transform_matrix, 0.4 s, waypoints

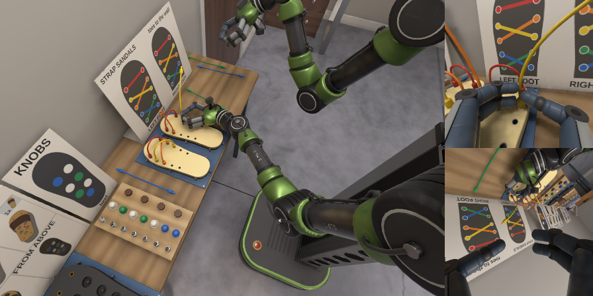R 543 -282 1085, 44 72 -54, -64 67 37, 38, tips 0 -28 129, 12 27 131, -12 27 131. L 630 -94 874, 95 30 -9, 28 -94 -19, 3, tips 0 11 129, 12 -8 130, -12 -9 131. Base. Camera 303 363 1586, 16 -46 -87, -93 -37 3
right matrix: -0.626 -0.641 0.444 0.543 -0.179 0.672 0.719 -0.282 -0.759 0.370 -0.536 1.085; gripper: 0.038; thumb: 0.000 -0.028 0.129; index: 0.012 0.027 0.131; middle: -0.012 0.027 0.131
left matrix: 0.144 0.283 0.948 0.630 -0.154 -0.940 0.304 -0.094 0.978 -0.190 -0.091 0.874; gripper: 0.003; thumb: 0.000 0.011 0.129; index: 0.012 -0.008 0.130; middle: -0.012 -0.009 0.131
base: 0.000 0.000 0.000

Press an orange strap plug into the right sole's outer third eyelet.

right matrix: -0.621 -0.644 0.447 0.543 -0.180 0.672 0.718 -0.282 -0.763 0.365 -0.533 1.086; gripper: 0.040; thumb: 0.000 -0.029 0.129; index: 0.012 0.028 0.131; middle: -0.012 0.028 0.131
left matrix: 0.140 0.284 0.949 0.592 -0.160 -0.939 0.305 -0.104 0.977 -0.195 -0.086 0.886; gripper: 0.026; thumb: 0.000 0.023 0.129; index: 0.012 -0.022 0.130; middle: -0.012 -0.021 0.130
